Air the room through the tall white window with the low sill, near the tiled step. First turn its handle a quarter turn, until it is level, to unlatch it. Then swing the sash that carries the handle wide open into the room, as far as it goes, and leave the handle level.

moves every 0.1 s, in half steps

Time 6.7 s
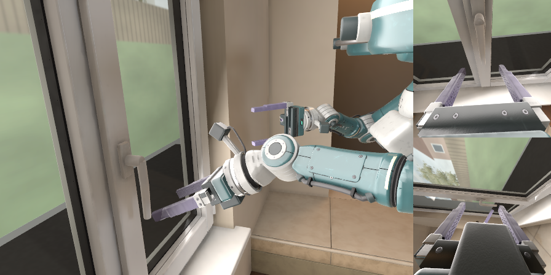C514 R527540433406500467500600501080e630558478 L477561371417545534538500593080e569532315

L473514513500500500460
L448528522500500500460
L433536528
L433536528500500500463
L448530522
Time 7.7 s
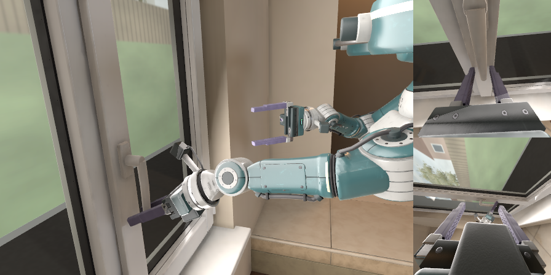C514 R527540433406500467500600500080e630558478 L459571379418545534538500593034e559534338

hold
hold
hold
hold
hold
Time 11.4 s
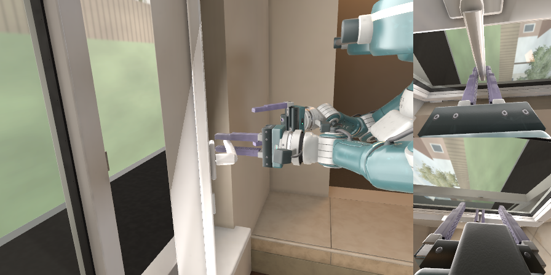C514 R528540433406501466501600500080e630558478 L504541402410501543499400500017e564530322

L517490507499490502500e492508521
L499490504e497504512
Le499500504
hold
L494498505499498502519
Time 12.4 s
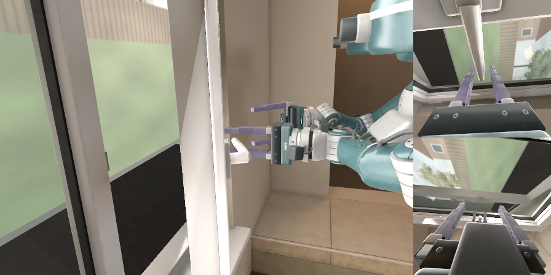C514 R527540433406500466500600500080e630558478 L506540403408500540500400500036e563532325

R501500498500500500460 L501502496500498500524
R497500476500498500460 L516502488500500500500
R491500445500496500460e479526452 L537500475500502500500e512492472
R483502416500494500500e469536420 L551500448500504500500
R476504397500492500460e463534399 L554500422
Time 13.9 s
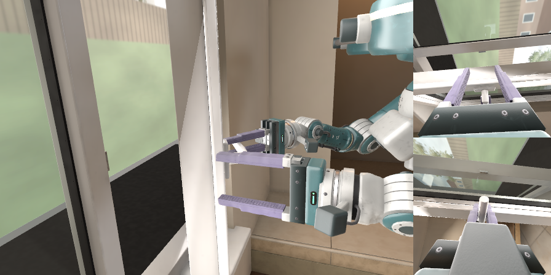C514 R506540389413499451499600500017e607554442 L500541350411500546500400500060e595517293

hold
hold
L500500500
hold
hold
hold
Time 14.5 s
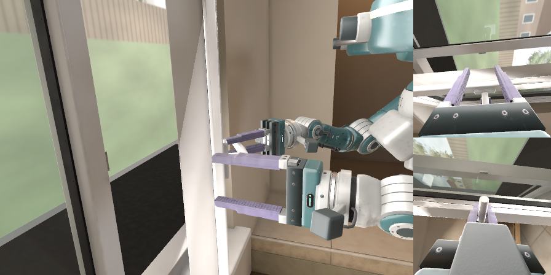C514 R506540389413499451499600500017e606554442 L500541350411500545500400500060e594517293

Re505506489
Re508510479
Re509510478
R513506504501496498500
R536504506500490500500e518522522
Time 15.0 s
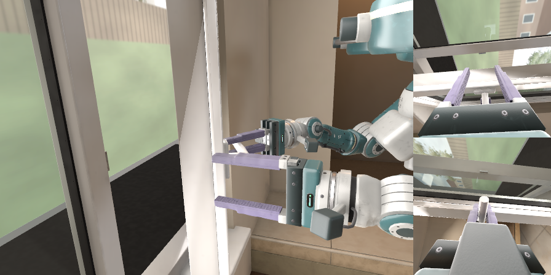C514 R506540389413500450500600500017e608556439 L499541350411500545500400500060e594517293

R561504514500482500500e526528552
R580504519500476500500
R592504527500472500500
R599504533501468498500
R598504542501468498500
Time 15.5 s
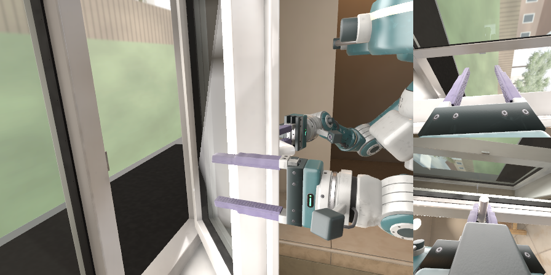C514 R528540394428499431499600500017e618561460 L500541350411500546500400500060e594517293

R595506547501468498500e550488590
R592506555501468498500e554492570
R589506560501466498500
R587506565502466499500
R583506571503466497500
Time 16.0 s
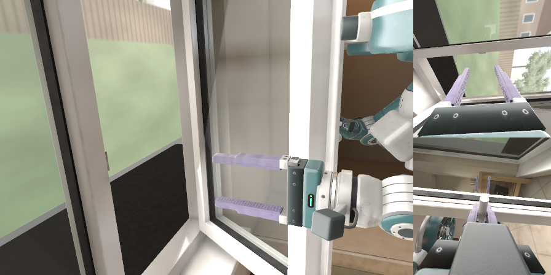C514 R554540408452499412499600499017e632560478 L500541350411500546500400500060e594518293

R579506578501466496500
R574504580501466498500
R563504577501472498500
R547504566502476499500
R535504552502482499500
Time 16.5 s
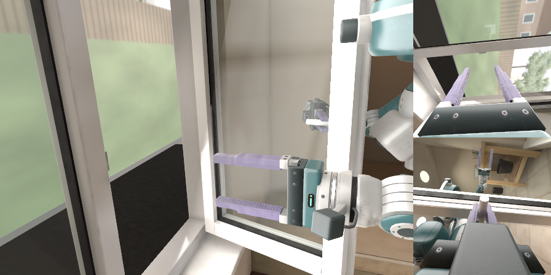C514 R573540428480499402499600499017e639556485 L500541350411500546500400500060e594518293

R524504538502486499500
R515504527502490499500
R509504519502494499500
R505502512
hold
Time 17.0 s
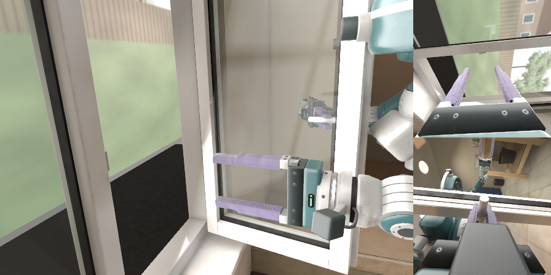C514 R578541435489499401499600499017e638554487 L500541350411500545500400500060e594518293

R499502502502500499500
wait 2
R501502504
R503502511502498499521
R505502512502496499500
hold
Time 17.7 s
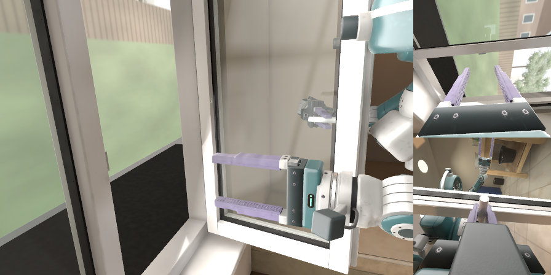C514 R578541435490500401500600500018e638553487 L500541349411500545500400500060e594518293

hold
R501500502500500500500
hold
R500500500500500500540
R501500523500500500540
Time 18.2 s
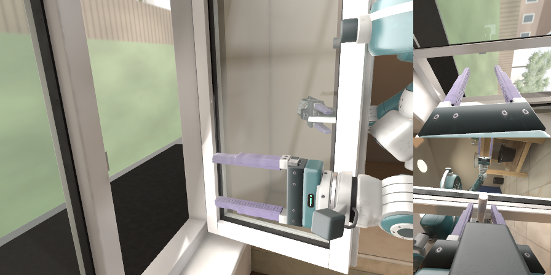C514 R578541436490500400500600500047e638553487 L500541350411500545500400500060e594518293

R506500552500500500533
R506500577
R508500592
R507498569
R504498530
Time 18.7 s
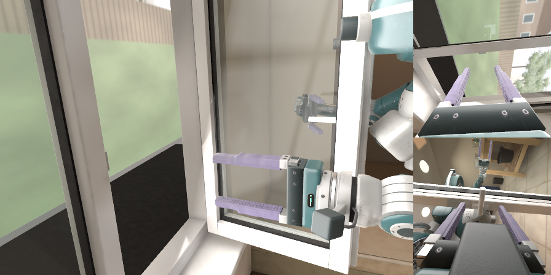C514 R580541454490500401500600500080e636548490 L500541350411500545500400500060e594518293

hold
hold
hold
hold
hold
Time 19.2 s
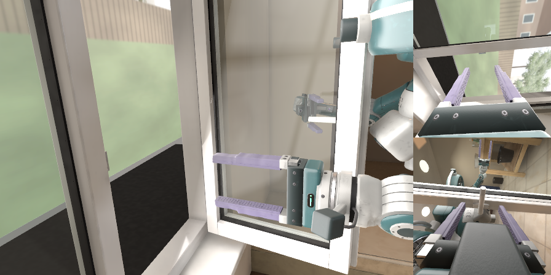C514 R580541455490500400500600500080e636547490 L500541350411500545500400500060e594518293

hold
hold
hold
hold
hold
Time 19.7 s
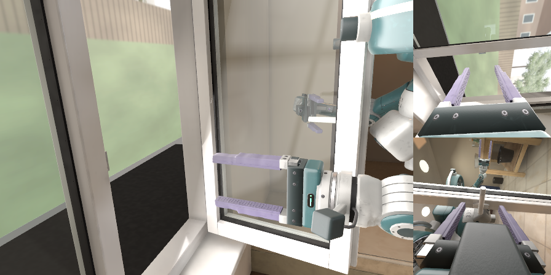C514 R580541455490500400500600500080e636547490 L500541350411500545500400500060e594518293

done
